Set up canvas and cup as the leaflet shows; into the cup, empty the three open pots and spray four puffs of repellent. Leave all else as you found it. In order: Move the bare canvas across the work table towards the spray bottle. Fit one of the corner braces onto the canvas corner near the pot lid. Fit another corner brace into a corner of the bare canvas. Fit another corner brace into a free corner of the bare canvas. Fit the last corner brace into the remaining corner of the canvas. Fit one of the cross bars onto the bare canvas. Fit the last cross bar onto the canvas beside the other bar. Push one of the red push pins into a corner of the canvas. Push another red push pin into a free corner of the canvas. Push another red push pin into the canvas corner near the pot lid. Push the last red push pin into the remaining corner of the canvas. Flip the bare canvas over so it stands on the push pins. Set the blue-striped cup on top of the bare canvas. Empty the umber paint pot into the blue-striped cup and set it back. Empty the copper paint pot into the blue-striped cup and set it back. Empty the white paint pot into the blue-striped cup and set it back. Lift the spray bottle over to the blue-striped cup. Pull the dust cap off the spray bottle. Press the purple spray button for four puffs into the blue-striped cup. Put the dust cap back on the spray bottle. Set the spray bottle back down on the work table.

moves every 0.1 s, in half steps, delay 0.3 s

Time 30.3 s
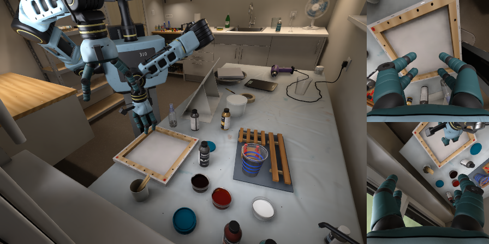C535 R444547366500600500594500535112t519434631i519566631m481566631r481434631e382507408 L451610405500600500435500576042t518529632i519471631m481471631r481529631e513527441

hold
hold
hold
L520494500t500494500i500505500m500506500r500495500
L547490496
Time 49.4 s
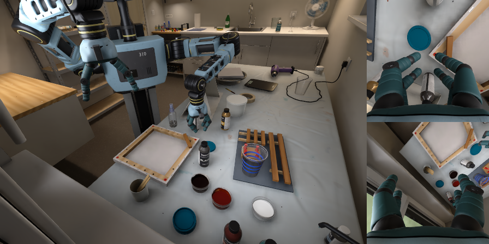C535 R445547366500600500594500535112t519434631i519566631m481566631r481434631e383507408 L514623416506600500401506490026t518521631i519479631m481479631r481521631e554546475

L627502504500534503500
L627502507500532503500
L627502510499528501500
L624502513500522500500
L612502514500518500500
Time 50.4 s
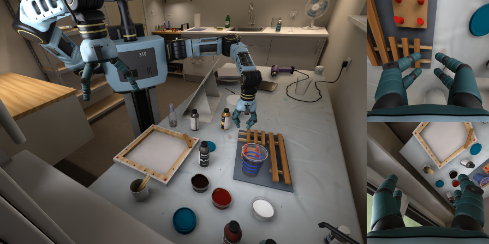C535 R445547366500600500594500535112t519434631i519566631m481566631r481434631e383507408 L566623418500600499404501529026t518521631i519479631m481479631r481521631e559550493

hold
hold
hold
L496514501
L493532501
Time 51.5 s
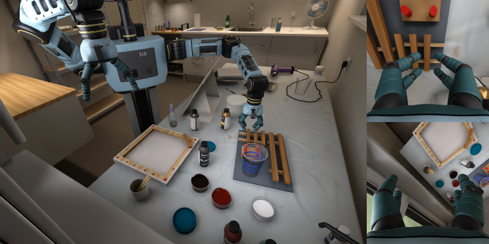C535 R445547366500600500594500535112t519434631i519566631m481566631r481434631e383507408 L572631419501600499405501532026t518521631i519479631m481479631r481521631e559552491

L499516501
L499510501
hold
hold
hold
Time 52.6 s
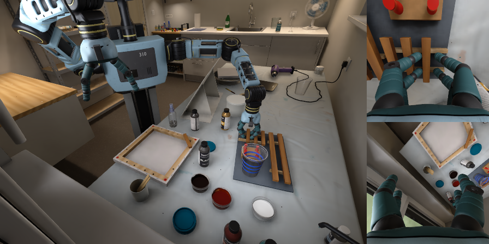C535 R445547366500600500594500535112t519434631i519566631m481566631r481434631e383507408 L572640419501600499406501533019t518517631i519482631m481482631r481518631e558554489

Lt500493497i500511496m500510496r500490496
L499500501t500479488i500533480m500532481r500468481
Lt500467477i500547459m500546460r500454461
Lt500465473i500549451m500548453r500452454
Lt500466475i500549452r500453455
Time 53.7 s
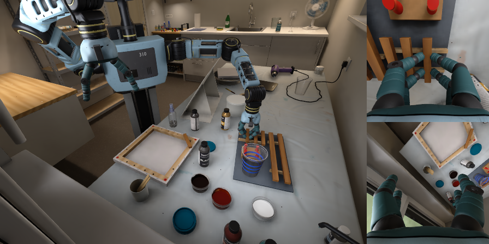C535 R445547366500600500594500535112t519434631i519566631m481566631r481434631e383507408 L572640419501600499406501533008t518511629i519487631m481487631r481512630e558554489

R466498517500476500500 L489420497e501476513
R452498522500468500500 L475400488500504500500e500468508
R445498526500462500500 L451398473500514500500
R437500528500460500500 L428410458501524499500
R436500529500460500500 L413422445501530499500
R436500529500460500500e433506509 L406430441501530499500
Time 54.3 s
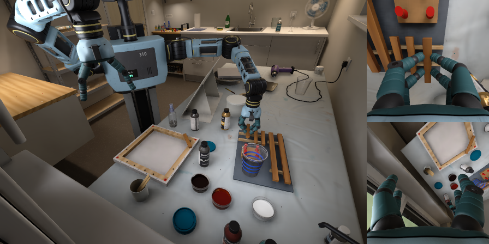C535 R441547368500600500589500545112t519434631i519566631m481566631r481434631e377507408 L570630418501600498406501534008t518511629i519487631m481487631r481512630e559551492

R440500528500464500500e440506511 L402436439500530500500
R449500525501468501500e450508509 L399440439500530500500
R459498521501476501500e465508507 L395448438500532500500
R470500515501482501500 L392456438501532501500
L388468439501532501500e464478423
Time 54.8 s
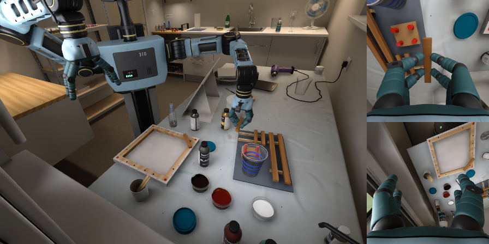C535 R429548373500600499573501569112t519434631i519566631m481566631r481434631e363508410 L554614408501600499414502551008t518511629i519487631m481487631r481512630e557546484

L385478442500532500500e459482420
R497498503 L383486443500532500500t500467477i500549451m500548452e453484420
L382488442499532501500
L380490443499532501500
L380492443499530501500
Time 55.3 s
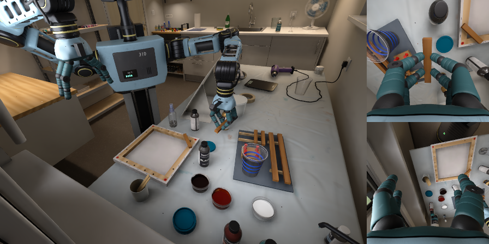C535 R423548376500600500564501577112t519434631i519566631m481566631r481434631e357509412 L531605395501600499428501569008t518511629i519487631m481487631r481512630e550541469

L382494445500530500500
L382498445500532500500e422502426
L383510449499532501500e417508427
L386528455499532501500e417516435
L393554465497530500500
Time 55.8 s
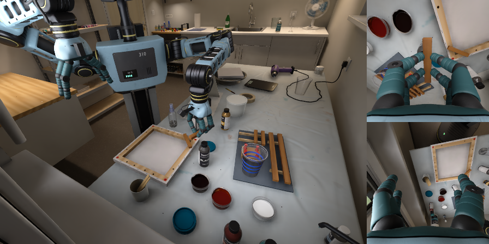C535 R423548376499600500564501577112t519434631i519566631m481566631r481434631e357509412 L507603383501600499445501583008t518511629i519487631m481487631r481512630e538540453

L404574476497528500500
L420580483497524500500
L434576489499520501500
L451560492499514501500
L466544497499510501500
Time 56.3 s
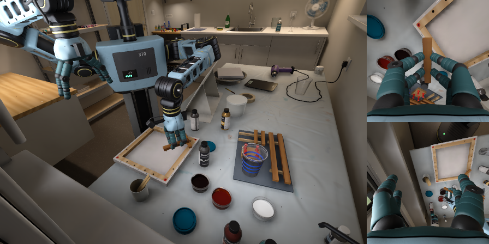C535 R423548376500600500564501577112t519434631i519566631m481566631r481434631e357509412 L484610374501600499465501594008t518511629i519487631m481487631r481512630e522544440

L480524500
hold
hold
hold
hold
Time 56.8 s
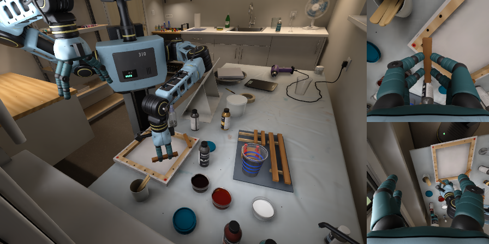C535 R423548376500600500564500577112t519434631i519566631m481566631r481434631e357509412 L473623372501600499475501597008t518511629i519487631m481487631r481512630e513551435

hold
hold
L504500501t501468478i500549450
L506500503
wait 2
L500498503
hold
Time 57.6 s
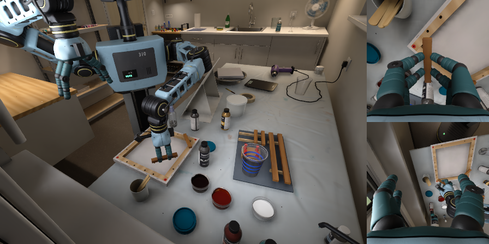C535 R423548376500600500564500577112t519434631i519566631m481566631r481434631e357509412 L473623372500600499475501597008t519511629i519487631m481488631r481512630e514551436

hold
L493522501497502497500
L487544498494502497500e480520491
L480564497494504497500e473526490
L480566494494504497500
L483554497
L493538498496500499500
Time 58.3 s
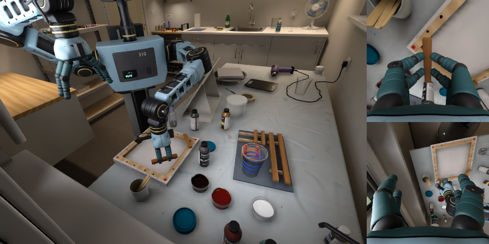C535 R423548376500600500564500577112t519434631i519566631m481566631r481434631e357509412 L472626372501600498475502597008t519511629i519487631m481488631r481512630e513552435

L499526501
L501522504
L501518504
L501516501
hold
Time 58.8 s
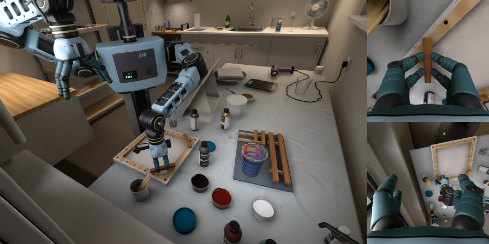C535 R423548376500600500564500577112t519434631i519566631m481566631r481434631e357510412 L469637370503600495477505597008t519511629i519487631m481488631r481512630e509557434

L500506503
hold
Lt499468479i500549449m500548451r500454457
hold
hold
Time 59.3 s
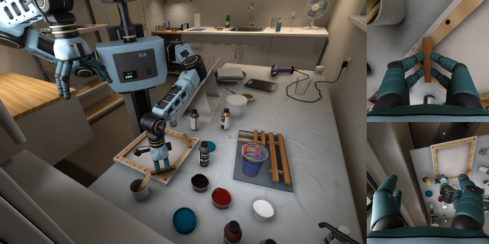C535 R423548376500600500564500577112t519434631i519566631m481566631r481434631e357510412 L469640370503600495477506597008t519511629i519487631m481488631r481512630e508559434

L501506501
L501512501
L501516501
L501518501
hold
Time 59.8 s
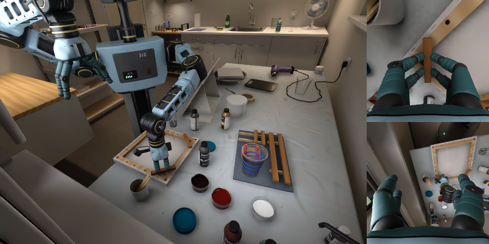C535 R423548376500600500564500577112t519434631i519566631m481566631r481434631e357510412 L469640371503600495477506597008t518512630i519487631m481488631r481512630e508559434

hold
L501510501t501466474i500548453m500547453r500454455
L500502503
L500496503
L500490503
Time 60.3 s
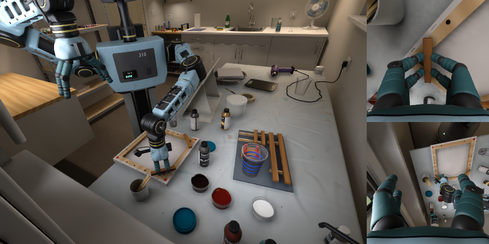C535 R423547376500600500564501577112t519434631i519566631m481566631r481434631e358510412 L470641370502600494477506597008t518512630i519487631m481488630r481512630e508560434

L500486503t500466476
L500484503
hold
hold
hold
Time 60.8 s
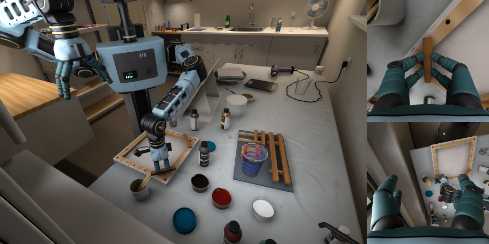C535 R423548376500600500564500577112t519434631i519566631m481566631r481434631e357510412 L469640370503600495477506597008t519511629i519487631m481487630r481512630e508560434

hold
L501502504t500481490i500531481m500530481r500471482
L501506504t500501500i500501500m500499500r500499500
L501508504t500502500i500498500m500498500r500502500
Lt500504500i500496500m500496500r500504500
Lt500504500i500496500m500497500r500504500
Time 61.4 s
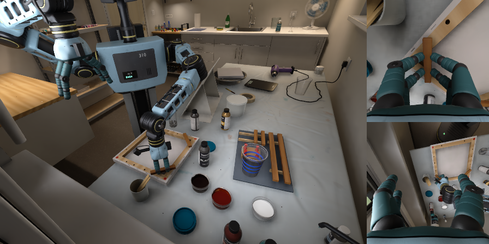C535 R423548376500600500564500577112t519434631i519566631m481566631r481434631e357510412 L469639370503600494477506597009t519512629i519487631m481487631r481512630e508559434

L501494501t500503500
L500476503i500497500m500497500r500503500
L501454504t500502501m500497500r500503500
L508422509t500503501i500498500m500497500
L521400516500496500500r500502501e535438513
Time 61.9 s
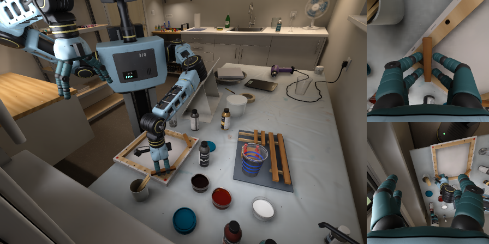C535 R423548376500600500564500577112t519434631i519566631m481566631r481434631e357510412 L469640371503600495477506597019t519517629i519482631m481483631r481517630e508560434

L541392527501488501500t500502501
L562398540501482501500
L577406550501476501500
L586412556501474501500
L588416559501472501500
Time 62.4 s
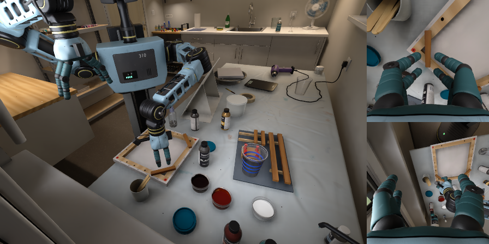C535 R423548376500600500564500577112t519434631i519566631m481566631r481434631e357511412 L472625372503600494475506597024t519520631i519479631m481479631r481520631e514550436

L590420558501472501500e574454565
L598434558504474501500
L608448554504474501500
L617474551504474501500
L622492545503476500500
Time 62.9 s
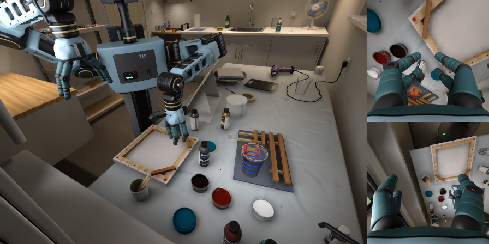C535 R423548376500600500564500577112t519434631i519566631m481566631r481434631e358511412 L489607383502600495458506591025t519521631i519479631m481479631r481521631e532540447

L625510543503476500500e553510569
L625518540503478500500e546514564
L625522540501478501500e542516566
L624524538501480501500e536520560
L624524538500480500500e530520557
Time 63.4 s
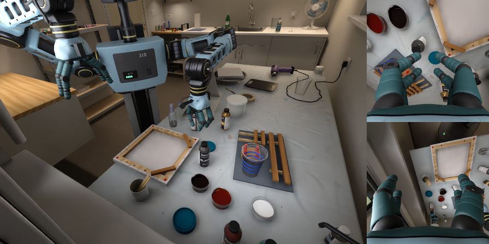C535 R423548376500600500564500577112t519434631i519566631m481566631r481434631e357510412 L512601392502600496443504582025t519521631i519479631m481479631r481521631e545538462

L623524540501478499500
L621528541501476499500
L620532542503472500500
L615538544500468500500
L613544547500464500500
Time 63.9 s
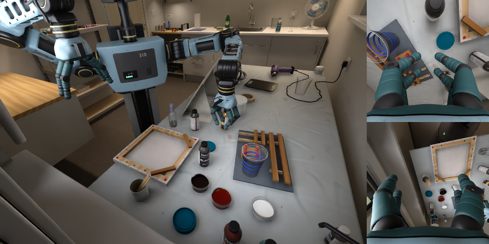C535 R423548376500600500564500577112t519434631i519566631m481566631r481434631e357510412 L538606399501600497431503572025t519521631i519479631m481479631r481521631e553542476

L610548549500460500500e511520531
L607550549501460499500e507514524
L597546545500462500500
L584540541501468499500
L565530532500474500500
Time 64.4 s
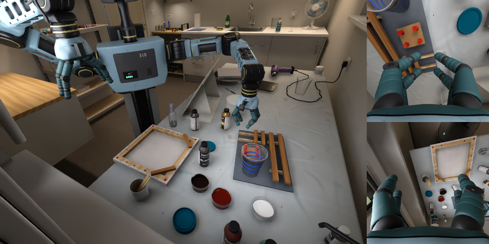C535 R423547376500600500564501577112t519434631i519566631m481566631r481434631e357510412 L563614408500600498416501555025t519521631i519479631m481479631r481521631e557547485

L545520523499482499500
L527510513499490499500
hold
hold
hold
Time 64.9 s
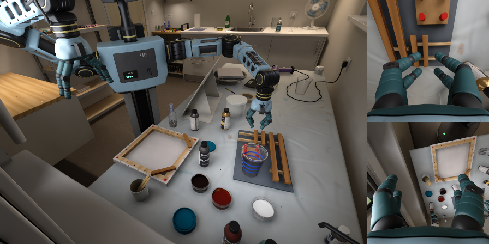C535 R423547376499600500564501577112t519434631i519566631m481566631r481434631e357510412 L580623416500600499406500534025t519521631i519479631m481479631r481521631e558550488

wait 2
L494498500
hold
L494498500
hold
L496498501
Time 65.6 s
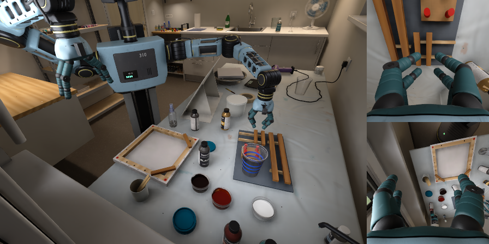C535 R423547376499600500564501577112t519434631i519566631m481566631r481434631e357510412 L581623416501600499406501533025t519521631i519479631m481479631r481521631e558550488

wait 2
L496514501
L494532500
L493558501
L492574500
L491568503
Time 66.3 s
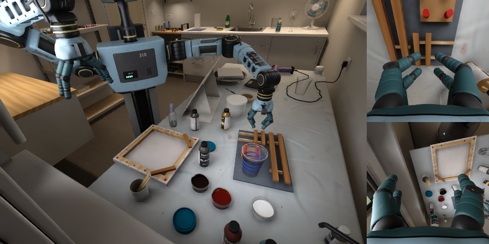C535 R423547376499600500564501577112t519434631i519566631m481566631r481434631e357510412 L581624416501600499406501533025t519521631i519479631m481479631r481521631e558550488

L494550503
L497530503
L499522501
L499514501
L497510500
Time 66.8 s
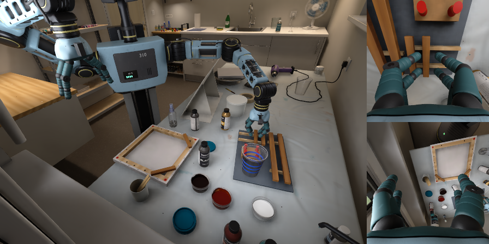C535 R423548376499600500564501577112t519434631i519566631m481566631r481434631e357510412 L580636416501600499406501533025t519521631i519479631m481479631r481521631e558554485

hold
L499502501
hold
hold
hold
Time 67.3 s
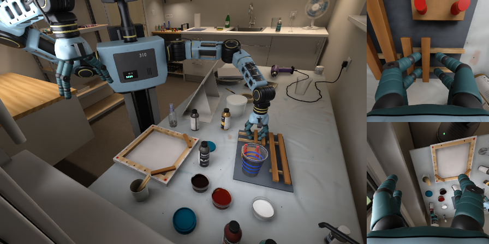C535 R423547376499600500564501577112t519434631i519566631m481566631r481434631e357510412 L580640416501600499406501533025t519521631i519479631m481479631r481521631e557556484

Lt500495500i500506500m500505500r500495500
hold
Lt500495500m500505500r500494500
Lt500495500i500506500m500505500r500494500
Lt500495500i500506500m500505500r500495500
Lt500499500i500501500m500502500r500497500
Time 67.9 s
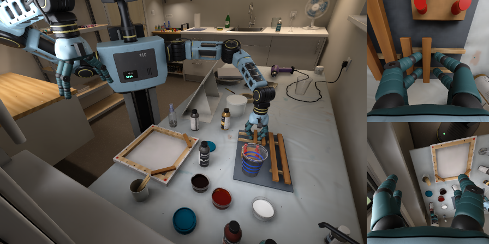C535 R423547376499600500564501577112t519434631i519566631m481566631r481434631e357510412 L580640416501600499406501533017t519516631i519484631m481483631r481517631e557556484

Lt500485493i500523488m500522489r500477489
Lt500472482i500541469m500541471r500459470
Lt500463472i500550450m500549452r500451451
Li500549452m500548453r500452452
Lt500466475r500453453
Lr500453454
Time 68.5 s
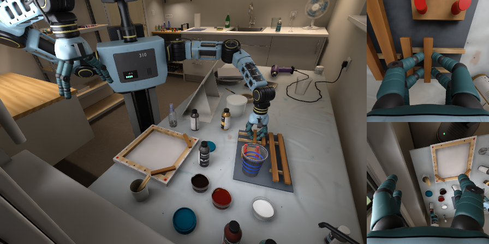C535 R423547376499600500564501577112t519434631i519566631m481566631r481434631e357510412 L580640416501600499406501533010t519513630i519487631m481486631r481512631e557556484

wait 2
R494500497500506500500 L497476503
R492500491500516500500e504502496 L496450501e501478507
R489500483500530500500e504500499 L486418497500504500500
R486500477500540500500e506498500 L475400491500510500500
R483498472499546499500e506498500 L449398480501522499500
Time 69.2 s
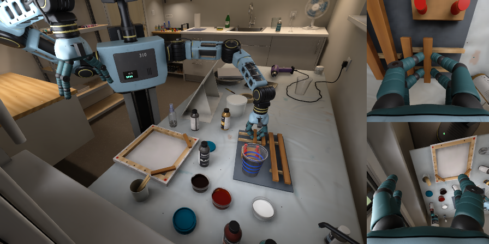C535 R423548375499600500566501575112t519434631i519566631m481566631r481434631e357510412 L580637416501600499406501533008t519512630i519487631m481487631r481511630e558555486

R482498470499548499500e507498499 L427404468501534499500
R482500467500548500500e507498499 L409416458501544499500
R481500466500548500500 L399422454501548501500
R481500463500548500500 L396424451501548501500
R481500463499548499500 L396426451501548501500
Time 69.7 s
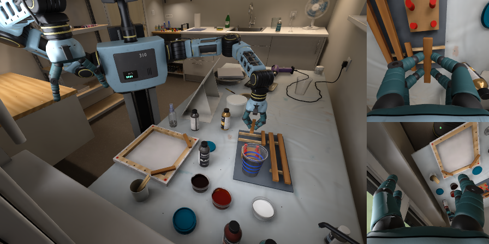C535 R420547370500600500584500554112t519434631i519566631m481566631r481434631e358510412 L572620412501600498411502545008t519512630i519487631m481487631r481511630e558549488

R481500463500548500500 L395426449500548500500
R481498463500548500500 L393428451500548500500
R481498463500548500500e516498496 L393428451500548500500e471464442
R482498464497548500500e517498497 L395428452500548500500
R482500467497544500500e516498496 L393436456500548500500
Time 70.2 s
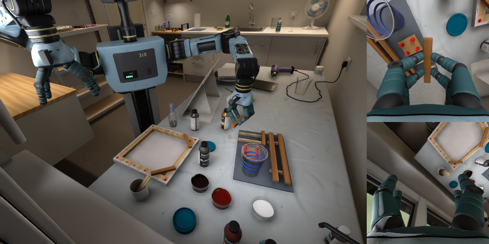C535 R417548362500600501598500522112t519434631i519566631m481566631r481434631e359510411 L550605402501600499431502573008t519512630i519487631m481487631r481511630e555543480

R483500472497538500500 L392448463500548500500
R488498479500528500500 L393466470500550500500
R492500486500520500500 L396480479500550500500
R494500494500512500500 L398494485500548500500t500467477i500549451
L398504490500548500500e468494456
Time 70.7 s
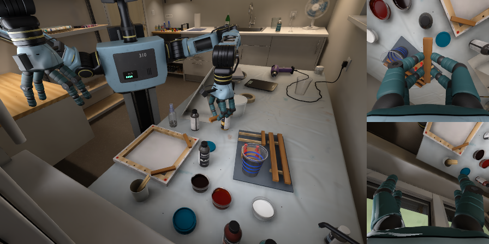C535 R413547355500600500600500490112t519434631i519566631m481566631r481434631e362510410 L528592393501600499460502592008t519512630i519487631m481487631r481511630e549536469

L395510493500548500500e465494456
R500498503 L394512494500548500500e462496456
L394512494501548501500e458502451
L397512495501548501500e457504453
L397512495501548501500e454504453
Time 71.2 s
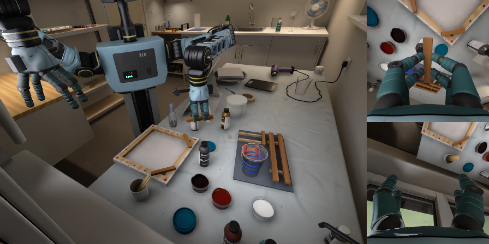C535 R412548354500600500599500483112t519434631i519566631m481566631r481434631e363510409 L507591390502600499494502600008t519512630i519487631m481487631r481511630e542534460

L397514495500548500500e450502454
L395512496500548500500
L395512496500548500500
L394512494500548500500
L395514493499548501500
